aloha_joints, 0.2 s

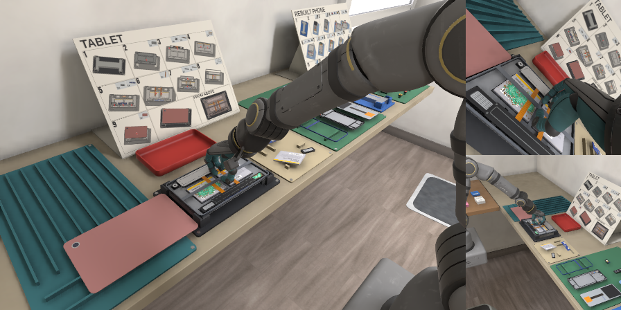R joints -21 16 -25 119 38 11 -36, 512 3 878, 0 0 -100, 100 0 0, 6, tips 14 26 90, 15 53 92, 5 37 62. Torso joints 492. Base. Camera 127 355 1303, 58 -58 -57, -69 -72 4
[-0.368, 0.280, -0.430, 2.081, 0.664, 0.197, -0.623, 0.07, 0.014, 0.026, 0.090, 0.015, 0.053, 0.092, 0.005, 0.037, 0.062, 0.492, 0.000, 0.000, 0.000]

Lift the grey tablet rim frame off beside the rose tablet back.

[-0.331, 0.290, -0.389, 2.086, 0.697, 0.177, -0.658, 0.07, 0.014, 0.026, 0.091, 0.014, 0.053, 0.092, 0.005, 0.037, 0.062, 0.492, 0.000, 0.000, 0.000]
